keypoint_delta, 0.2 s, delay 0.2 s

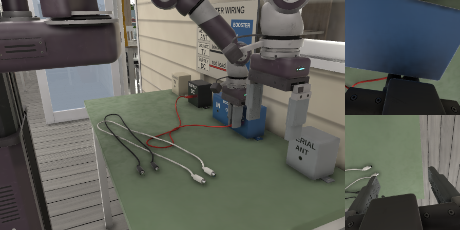R 181 194 469, 0 100 0, 39 0 -92, 94. L 194 338 819, -1 100 0, 39 0 -92, 10. Base. Camera 1145, -1 35 94, 100 2 0

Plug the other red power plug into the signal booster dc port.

R500500500 L511500504498501510506501491 B500500500
